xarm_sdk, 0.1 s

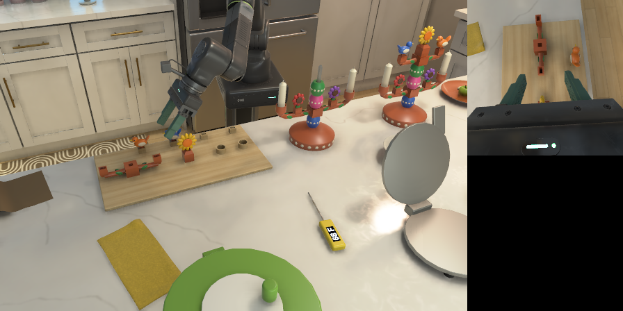R 637 -371 1039, 13 -59 -79, -98 -21 0, 64. Base. Camera 1571 -359 1613, -79 15 -59, 18 98 0
arm.set_servo_cartesian([637.5, -371.1, 1038.8, -180.0, -37.4, -77.7])
arm.set_gripper_position(494)
base.move(0.0, 0.0, 0.0)

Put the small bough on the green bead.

arm.set_servo_cartesian([651.3, -418.6, 1018.6, -180.0, -37.8, -78.3])
base.move(0.0, -0.1, 0.0)
